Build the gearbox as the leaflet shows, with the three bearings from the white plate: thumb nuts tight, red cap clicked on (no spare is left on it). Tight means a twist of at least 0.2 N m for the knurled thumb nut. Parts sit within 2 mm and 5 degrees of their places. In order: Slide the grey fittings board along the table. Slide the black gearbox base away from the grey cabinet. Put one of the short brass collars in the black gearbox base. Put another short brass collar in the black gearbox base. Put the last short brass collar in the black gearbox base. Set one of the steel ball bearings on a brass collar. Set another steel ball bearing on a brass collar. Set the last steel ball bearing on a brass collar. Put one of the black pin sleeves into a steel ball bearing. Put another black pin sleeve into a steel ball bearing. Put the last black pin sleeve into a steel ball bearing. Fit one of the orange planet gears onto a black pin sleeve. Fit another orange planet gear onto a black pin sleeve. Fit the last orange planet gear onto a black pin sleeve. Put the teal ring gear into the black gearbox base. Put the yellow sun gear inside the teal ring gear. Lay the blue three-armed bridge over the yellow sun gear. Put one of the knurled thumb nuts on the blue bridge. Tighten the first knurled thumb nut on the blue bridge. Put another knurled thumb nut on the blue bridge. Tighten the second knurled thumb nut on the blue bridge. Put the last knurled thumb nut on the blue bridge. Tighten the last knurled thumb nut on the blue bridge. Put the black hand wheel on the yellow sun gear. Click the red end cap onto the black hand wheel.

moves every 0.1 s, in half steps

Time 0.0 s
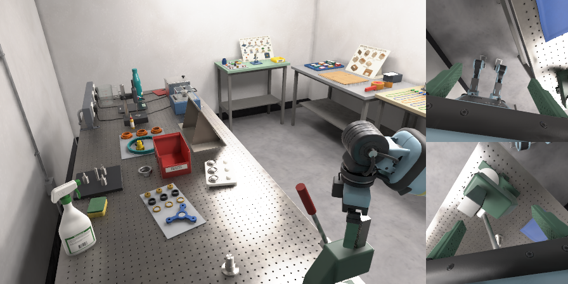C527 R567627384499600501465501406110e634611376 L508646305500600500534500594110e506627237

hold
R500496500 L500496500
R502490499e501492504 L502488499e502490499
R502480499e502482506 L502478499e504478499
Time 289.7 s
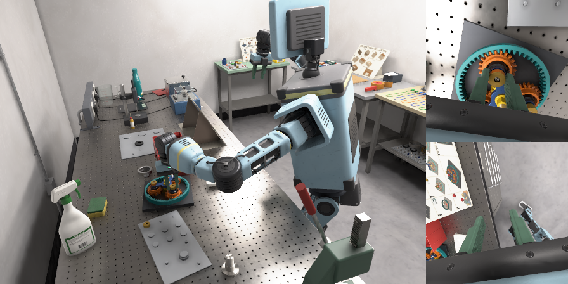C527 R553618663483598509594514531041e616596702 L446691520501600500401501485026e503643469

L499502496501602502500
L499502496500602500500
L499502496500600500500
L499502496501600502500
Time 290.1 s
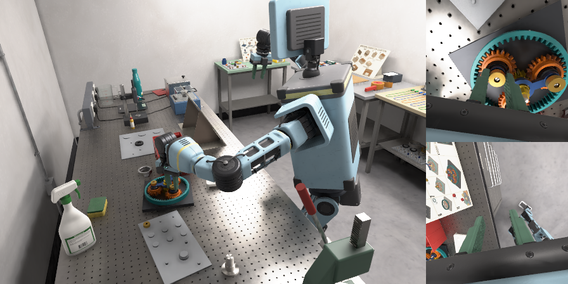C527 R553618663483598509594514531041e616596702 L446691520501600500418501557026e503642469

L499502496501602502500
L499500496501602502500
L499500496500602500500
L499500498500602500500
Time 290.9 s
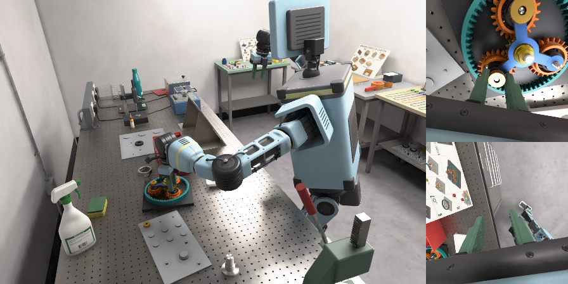C527 R553618663483598509594514531041e616596702 L446691520501600501532499595026e503640468

L499500496498506501500
hold
hold
L499500496500518500500
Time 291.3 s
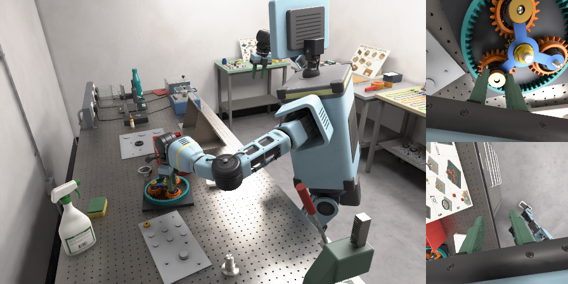C527 R553618663483598509594514531041e616596702 L446691520501600500534499594026e503640468

L499500496500532500500
L499500496500538500500
L499500496500536500500
L501500496500524500500
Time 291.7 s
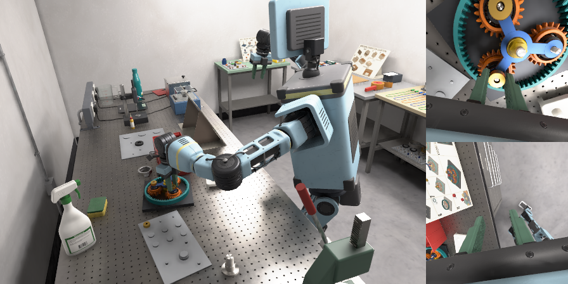C527 R553618663483598509594514531041e616596702 L446691520501600501556499583026e503640469

hold
hold
L500500500500500500500
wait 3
L499500498500500500510
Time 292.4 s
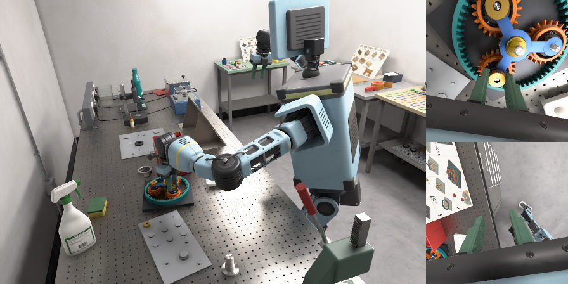C527 R553618663483598509594514531041e616596702 L446691520501600501557499582026e503640468

L499500498500500500509
hold
hold
hold
L498484494
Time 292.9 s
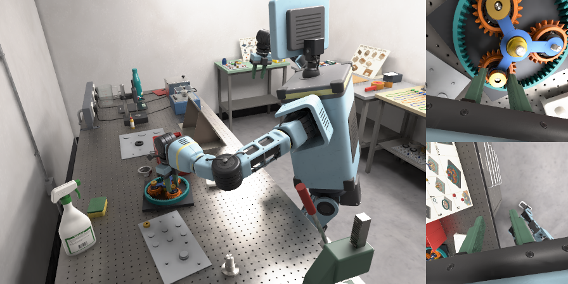C527 R553618663483598509594514531041e616596702 L446691520501600501557499582035e503640468

L495464487498498501520
L484460467498480501500
L473470448500458500500
L465486436500448500500
